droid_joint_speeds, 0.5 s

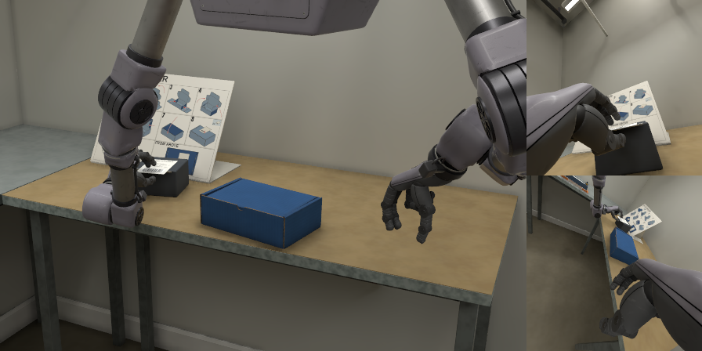R joints -52 38 124 -119 47 111, 121 -190 957, 0 0 -100, 34 94 0, 52, tips 15 14 124, 24 81 125, 5 80 126, -11 40 66, -27 38 59. L joints -18 22 34 32 78 30, 227 570 879, 91 15 -40, -30 -42 -86, 24, tips 15 -27 124, 22 -67 126, 5 -66 125, -11 -40 66, -27 -38 59. Torso joints 627. Base. Camera -893 -633 1415, 76 57 -32, 60 -80 1

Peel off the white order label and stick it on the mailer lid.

[0.00, 0.00, 0.00, 0.00, 0.00, 0.00, 0.46, 0.000, 0.000, 0.000, 0.000, 0.000, 0.000, 0.000, 0.000, 0.000, 0.000, 0.000, 0.000, 0.000, 0.000, 0.000, 0.01, 0.00, -0.01, 0.00, 0.00, 0.01, 0.86, 0.000, -0.010, 0.000, -0.003, 0.014, 0.000, 0.000, 0.010, 0.000, 0.000, 0.000, 0.000, 0.000, 0.000, 0.000, 0.000, 0.000, 0.000, 0.000]
